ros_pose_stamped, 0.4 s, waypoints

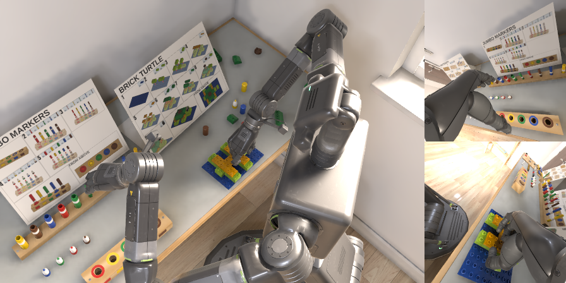R 201 -237 41, -6 -1 -100, 41 91 -3, 22, tips 16 21 107, 17 73 108, 6 43 74, -10 41 65, -21 39 59. L 470 135 335, 0 0 -100, -100 0 0, 96, tips 15 12 123, 21 -106 124, 4 -106 125, -13 -107 122, -28 -104 102. Base. Camera 92 596 1455, 14 -51 -85, -95 -32 4
right_pose: {position: {x: 0.2009, y: -0.2370, z: 0.0409}, orientation: {x: -0.212, y: -0.977, z: 0.010, w: 0.028}}
right_gripper: {position: 0.0216}
right_thumb: {thumb_x: 0.0161, thumb_y: 0.0213, thumb_z: 0.1068}
right_index: {index_x: 0.0165, index_y: 0.0725, index_z: 0.1077}
right_middle: {middle_x: 0.0062, middle_y: 0.0433, middle_z: 0.0741}
right_ring: {ring_x: -0.0095, ring_y: 0.0408, ring_z: 0.0648}
right_little: {little_x: -0.0214, little_y: 0.0395, little_z: 0.0586}
left_pose: {position: {x: 0.4697, y: 0.1352, z: 0.3354}, orientation: {x: 0.707, y: -0.707, z: -0.001, w: 0.000}}
left_gripper: {position: 0.0960}
left_thumb: {thumb_x: 0.0151, thumb_y: 0.0120, thumb_z: 0.1231}
left_index: {index_x: 0.0211, index_y: -0.1057, index_z: 0.1242}
left_middle: {middle_x: 0.0040, middle_y: -0.1062, middle_z: 0.1253}
left_ring: {ring_x: -0.0125, ring_y: -0.1069, ring_z: 0.1215}
left_little: {little_x: -0.0281, little_y: -0.1044, little_z: 0.1022}
base: {forward: 0.0000, left: 0.0000, turn_left: 0.000}

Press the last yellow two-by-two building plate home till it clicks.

right_pose: {position: {x: 0.2011, y: -0.2381, z: 0.0378}, orientation: {x: -0.212, y: -0.977, z: 0.010, w: 0.028}}
right_gripper: {position: 0.0028}
right_thumb: {thumb_x: 0.0176, thumb_y: 0.0334, thumb_z: 0.1064}
right_index: {index_x: 0.0180, index_y: 0.0584, index_z: 0.1078}
right_middle: {middle_x: 0.0062, middle_y: 0.0433, middle_z: 0.0744}
right_ring: {ring_x: -0.0096, ring_y: 0.0400, ring_z: 0.0657}
right_little: {little_x: -0.0206, little_y: 0.0388, little_z: 0.0598}
left_pose: {position: {x: 0.4697, y: 0.1352, z: 0.3354}, orientation: {x: 0.707, y: -0.707, z: 0.000, w: 0.001}}
